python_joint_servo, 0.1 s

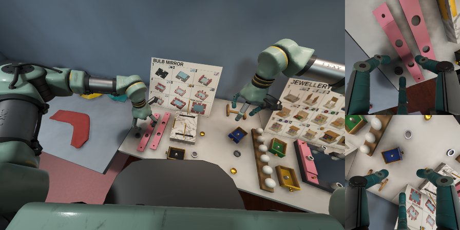R joints 101 56 -95 111 -120 114 115, 453 -296 991, -1 -1 -100, 14 99 -1, 70, tips 0 -43 147, 38 21 147, -37 21 147. L joints 95 36 -109 110 -117 86 -54, 461 158 872, 0 -1 -100, -22 -98 1, 62, tips 0 39 147, 33 -19 146, -34 -19 146. Torso joints 349. Base. Head 2 50. Camera 103 2 1379, 64 2 -77, 3 -100 0
right.servo_j([1.768, 0.974, -1.656, 1.932, -2.092, 1.982, 2.009])
right.gripper.move(0.070)
right.move_thumb(0.000, -0.043, 0.147)
right.move_index(0.038, 0.021, 0.147)
right.move_middle(-0.037, 0.021, 0.147)
left.servo_j([1.662, 0.622, -1.910, 1.919, -2.041, 1.510, -0.940])
left.gripper.move(0.062)
left.move_thumb(0.000, 0.039, 0.147)
left.move_index(0.033, -0.019, 0.146)
left.move_middle(-0.034, -0.019, 0.146)
torso.move(0.349)
base.move(0.000, 0.000, 0.000)
head.move(0.031, 0.871)

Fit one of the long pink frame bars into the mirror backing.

right.servo_j([1.768, 0.974, -1.656, 1.931, -2.092, 1.982, 2.009])
right.move_middle(-0.038, 0.022, 0.147)
left.servo_j([1.598, 0.595, -1.935, 1.882, -2.085, 1.466, -0.937])
left.move_index(0.034, -0.019, 0.146)
